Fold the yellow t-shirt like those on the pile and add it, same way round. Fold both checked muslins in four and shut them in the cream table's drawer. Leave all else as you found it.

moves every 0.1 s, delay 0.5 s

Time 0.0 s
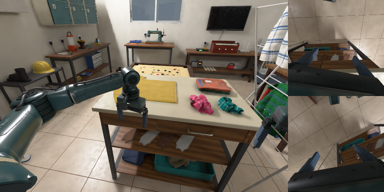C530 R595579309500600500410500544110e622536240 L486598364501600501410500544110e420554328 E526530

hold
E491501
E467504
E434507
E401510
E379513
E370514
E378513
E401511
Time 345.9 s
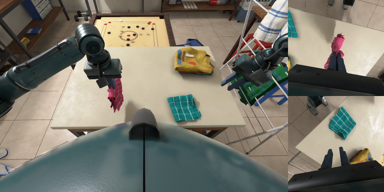C555 R582605335469594509417468546022e629544262 L467602333506599510400506500003e400569293 E500555

hold
B497499500
B486496501
B472491501
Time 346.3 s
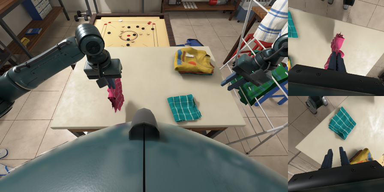C555 R582605335469594509417468546022e629544262 L467603333506599510400506499003e400569293 E500555

B459487502
B450485502
L500499499 B446484503
B447484503
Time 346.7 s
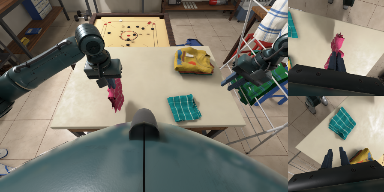C555 R582605335469595509417468546022e629544260 L467603333506599510400506499003e400569291 E500555

B452486503
B460488502
L499501501500500499500 B472492501
B487496501
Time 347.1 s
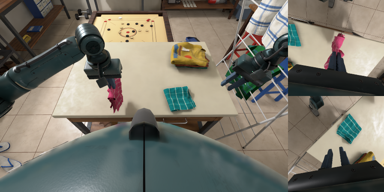C555 R582605335469594509417468546022e629544259 L467603333506599510400506500003e401569290 E500555

hold
hold
hold
hold
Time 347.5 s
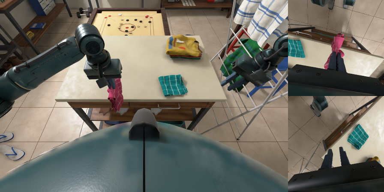C555 R582605335469594510417468546022e629544261 L467602334506599510400507500003e400569292 E500555

hold
hold
hold
hold
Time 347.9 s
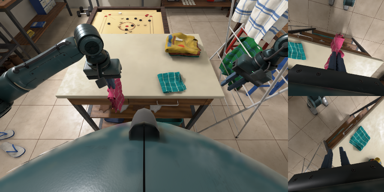C555 R582605335469594509417468546022e629544261 L467603333507599510400507500003e400569292 E500555

hold
hold
hold
hold
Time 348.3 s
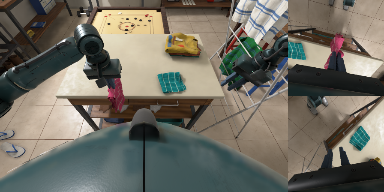C555 R582605335469594509417468546022e629544262 L467603333507599510400507500003e400569293 E500555

hold
hold
hold
hold
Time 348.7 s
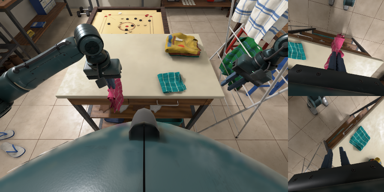C555 R582605335469594509417468546022e629544262 L467602333507599510400507500003e399569293 E500555

hold
hold
hold
hold
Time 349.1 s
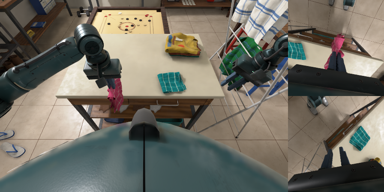C555 R582605335469594509417468546022e629544262 L467602333507599510400507500003e399569293 E500555

hold
hold
R497501501500501501500
R492503502500503503500
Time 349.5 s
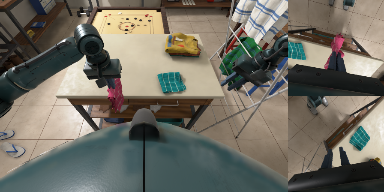C555 R582605335469594509417468546022e629544262 L467602333507599510400507500003e399569293 E500555

R484505503500506506500
R477506504499510509500
R471507505498513512500
R465508506497515516500
